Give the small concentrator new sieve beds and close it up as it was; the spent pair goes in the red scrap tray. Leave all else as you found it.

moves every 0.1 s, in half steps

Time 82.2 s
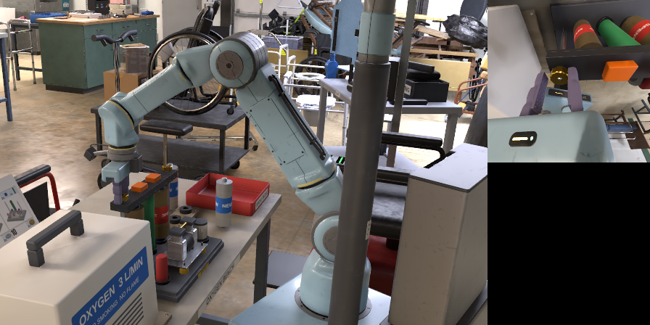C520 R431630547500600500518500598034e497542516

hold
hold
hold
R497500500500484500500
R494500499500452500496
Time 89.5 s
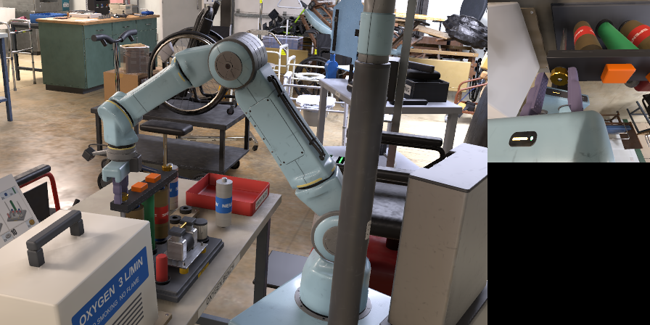C520 R431630547500600500516500599034e497542516

hold
hold
R500500500500500500488
hold
hold
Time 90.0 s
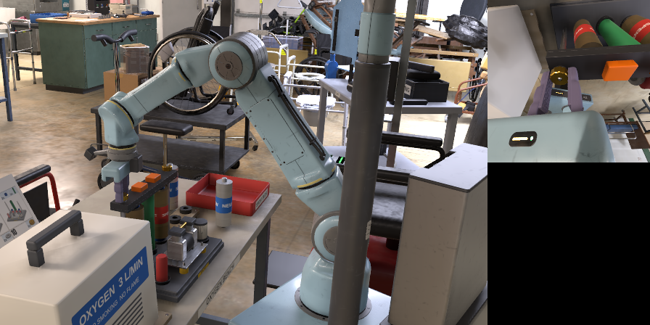C520 R431630547500600500518500598025e497542516

hold
R499500498500496500500
R497500500500470500496
R492500499500438500500
R490500497500412500500e503502528
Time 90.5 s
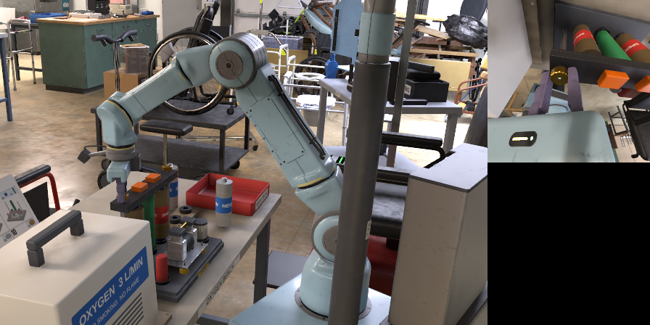C520 R430630547500600500487500599025e497542517

R489500496498396501500
R490500493498390501500
R490500490498388501500
R492500489498386501500
R493500488498388501500
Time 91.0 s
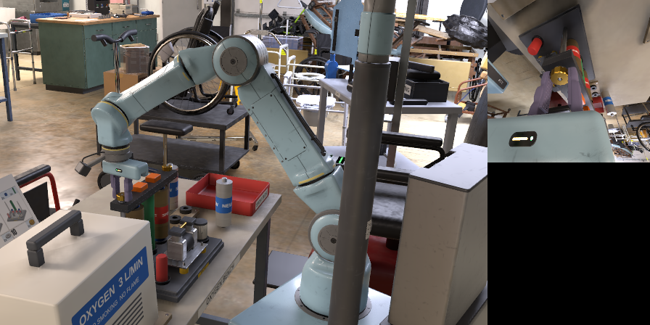C520 R427630545500600501407500538025e498543524

R496500488498388501500
R499500486498388501500
R500500487498388501500
R503500488497388500500e512502529
R506498488498388501500e513502530
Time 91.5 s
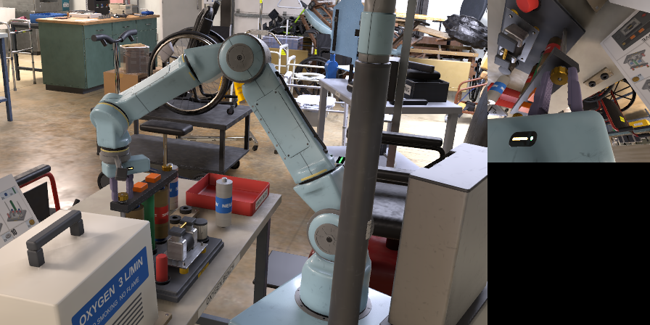C520 R428630542500600500421500438025e500543531

R508498491498388501500
R510498493498386501500
R511498494498388501500
R510498497498390501500
R510498500498390501500
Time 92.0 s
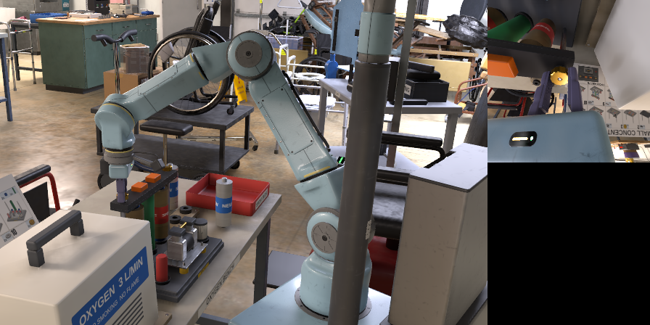C520 R431630541500600500515500401025e504544537

R510498503498392501500
R508498504498392501500
R506498505498392501500e513510538
R505498506498394501500
R503498508498396501500
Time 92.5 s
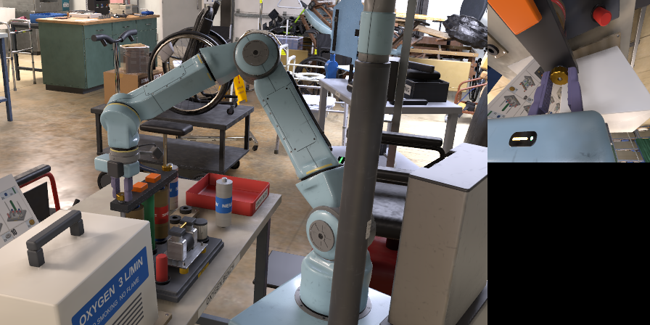C520 R433630543500600501591500460025e507546546

R502498509498400501500
R500498507498408501500
R499496506498430501500
R500496503499466498500
R500496500
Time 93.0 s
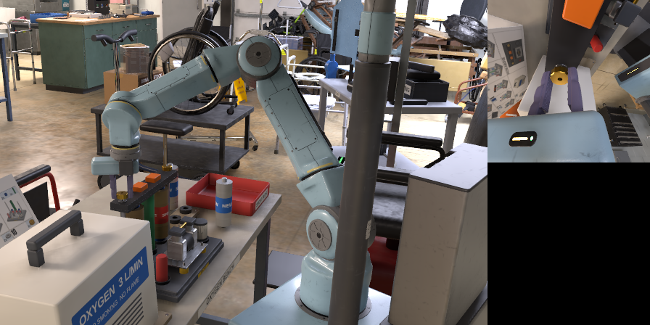C520 R433629544500600500598500519025e509548551

R499500498500500500500
hold
hold
R500486497
R503474490
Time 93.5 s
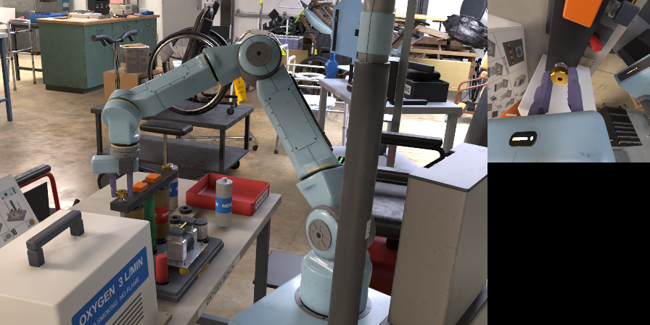C520 R433627544500600500598500518025e509547551

R512470466
R521474442
R529474418
R537476405e522470459
R539484399
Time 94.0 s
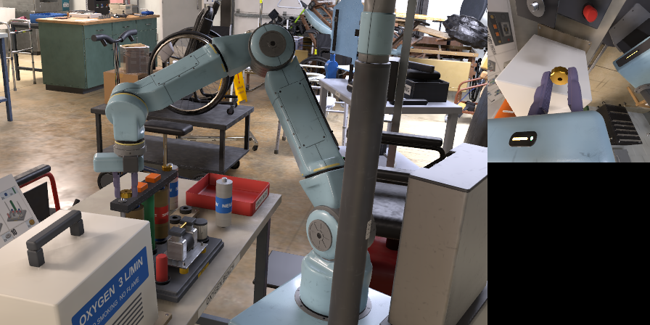C520 R440620524500600500598500519025e514540542

R539492399
R535500394
R530506393
R517512392
R503516398
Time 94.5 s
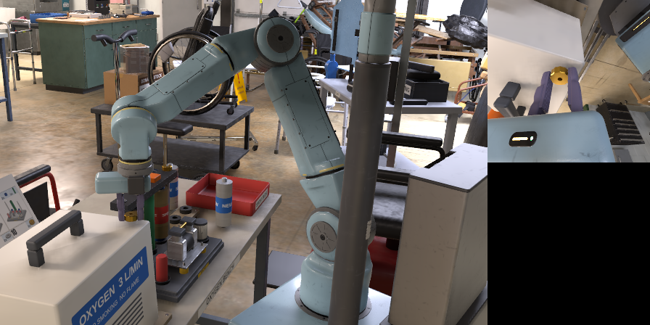C520 R447622495500600500598500518025e514536530

R497516415
R493514438
R494514469
R497516490
R500510500
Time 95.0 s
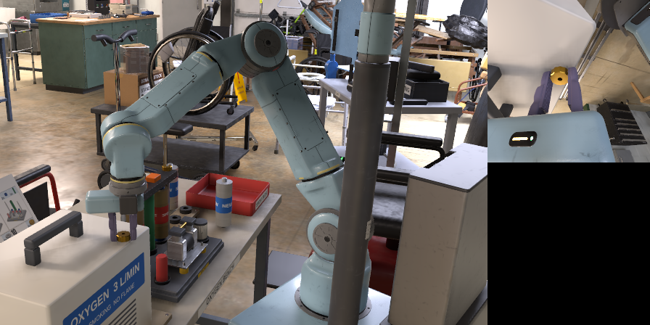C520 R446625484500600500598500518025e507538525

R500504500
hold
hold
R496490498
R490480493
R477480480
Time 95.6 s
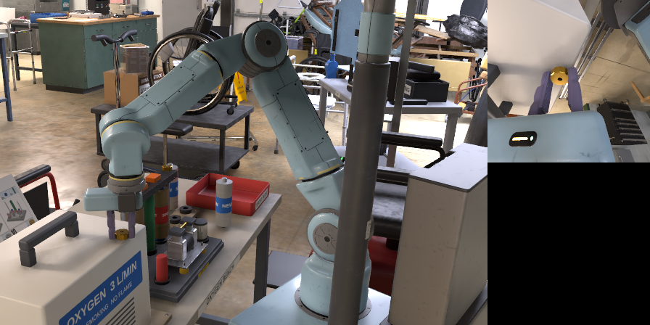C520 R445623483500600500598500518025e507538525

R464488469
R459500468
R464506475
R478506484
hold
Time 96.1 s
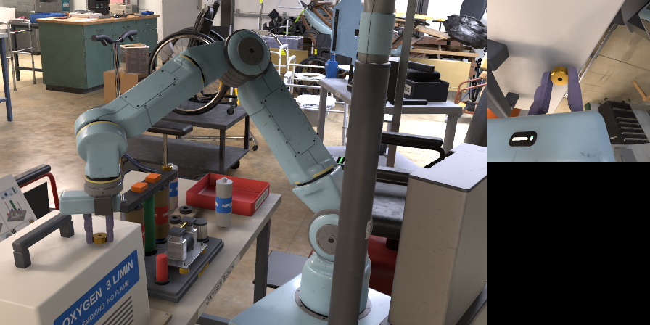C520 R436623476500600500598500519025e498542521

hold
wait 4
R501498502
hold
hold
hold
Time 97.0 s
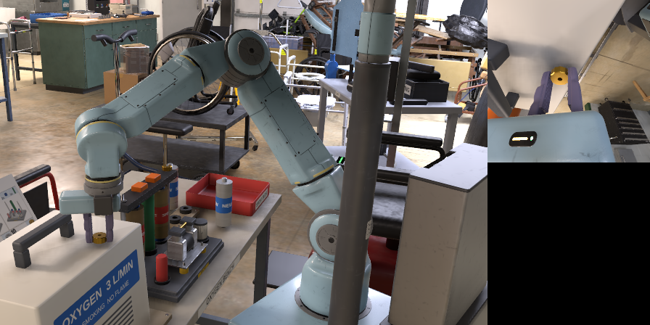C520 R437623477500600500598500518025e498542521

R488502497
R475504494
R478506494
R490506497
R497506500
